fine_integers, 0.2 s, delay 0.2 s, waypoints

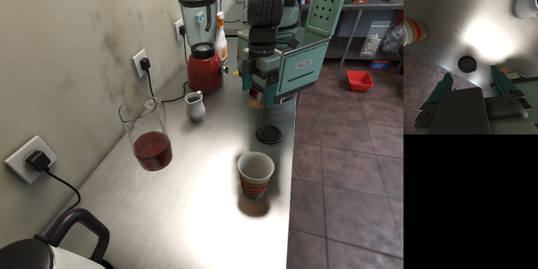R 231 188 174, 0 0 -100, 0 -100 0, 91. Camera 585 618 534, -26 -68 -68, -89 44 -9
23127,18781,17398,31395,-19,38,9100

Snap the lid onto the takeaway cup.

17965,20517,10380,31417,-1,7,9100
